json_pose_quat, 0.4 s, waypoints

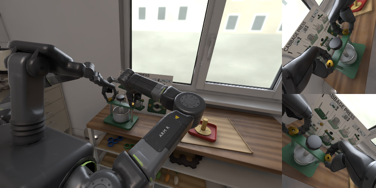R 584 -46 152, 0 1 -100, 99 10 0, 20, tips 13 29 124, 24 65 125, 6 64 125, -10 40 60, -21 40 55. L 585 111 152, 0 0 -100, -81 59 0, 20, tips 15 -30 123, 24 -65 125, 7 -65 124, -10 -40 61, -21 -39 55. Base. Camera -25 -341 539, 84 33 -43, 38 -93 3
{"right": {"position": [0.584, -0.046, 0.152], "rotation": [0.004, -0.670, -0.742, -0.002], "gripper": 0.020, "thumb": [0.013, 0.029, 0.124], "index": [0.024, 0.065, 0.125], "middle": [0.006, 0.064, 0.125], "ring": [-0.010, 0.040, 0.060], "little": [-0.021, 0.040, 0.055]}, "left": {"position": [0.585, 0.111, 0.152], "rotation": [0.000, -0.455, 0.891, 0.003], "gripper": 0.020, "thumb": [0.015, -0.030, 0.123], "index": [0.024, -0.065, 0.125], "middle": [0.007, -0.065, 0.124], "ring": [-0.010, -0.040, 0.061], "little": [-0.021, -0.039, 0.055]}, "base": [0.000, 0.000, 0.000]}

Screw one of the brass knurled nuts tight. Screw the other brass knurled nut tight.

{"right": {"position": [0.584, -0.045, 0.154], "rotation": [0.002, -0.900, -0.436, 0.001], "gripper": 0.006, "thumb": [0.018, 0.041, 0.121], "index": [0.023, 0.058, 0.123], "middle": [0.006, 0.060, 0.123], "ring": [-0.010, 0.041, 0.057], "little": [-0.021, 0.041, 0.052]}, "left": {"position": [0.586, 0.111, 0.153], "rotation": [0.000, -0.088, 0.996, 0.002], "gripper": 0.006, "thumb": [0.017, -0.046, 0.118], "index": [0.022, -0.054, 0.122], "middle": [0.006, -0.059, 0.122], "ring": [-0.010, -0.041, 0.058], "little": [-0.021, -0.040, 0.052]}}
